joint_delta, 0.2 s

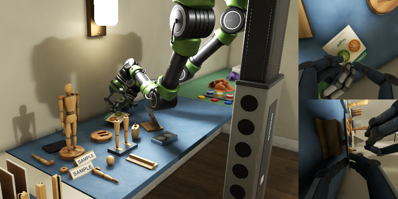R joints -3 37 38 41 -80 -102, 638 15 53, -9 98 -17, -1 17 99, 0, tips 0 -5 144, 12 7 146, -12 7 146. L joints -28 24 85 -43 -95 -112, 599 37 93, 5 5 -100, 66 75 7, 20, tips 0 19 129, 12 -18 131, -12 -19 131. Torso joints 624. Base. Camera -389 1140 594, 55 -78 -29, -81 -58 3

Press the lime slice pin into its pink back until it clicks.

R510474545492479507500t500519489i500481490m500484492 L502499530499479478501t500500500i500500500m500500500 B500500500
